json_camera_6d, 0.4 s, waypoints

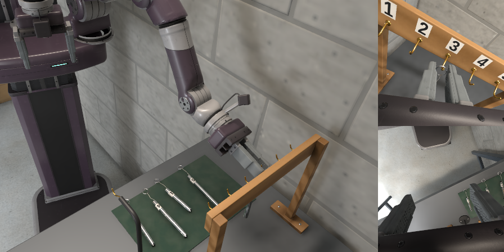R -337 -163 809, -6 75 66, 92 -21 33, 94. L 158 94 750, 65 72 -26, -60 27 -76, 19. Base. Camera 810, 6 -75 -66
{"right": {"position": [-0.337, -0.163, 0.809], "rotation": [-0.384, -0.628, 0.676, 0.921, -0.211, 0.327], "gripper": 0.094}, "left": {"position": [0.158, 0.094, 0.750], "rotation": [0.478, -0.641, -0.600, -0.596, 0.265, -0.758], "gripper": 0.019}, "base": [0.000, 0.000, 0.000]}

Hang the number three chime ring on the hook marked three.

{"right": {"position": [-0.337, -0.163, 0.809], "rotation": [-0.384, -0.628, 0.677, 0.921, -0.212, 0.326], "gripper": 0.094}, "left": {"position": [0.158, 0.094, 0.750], "rotation": [0.478, -0.641, -0.600, -0.596, 0.265, -0.758], "gripper": 0.033}, "base": [0.001, 0.000, 0.000]}
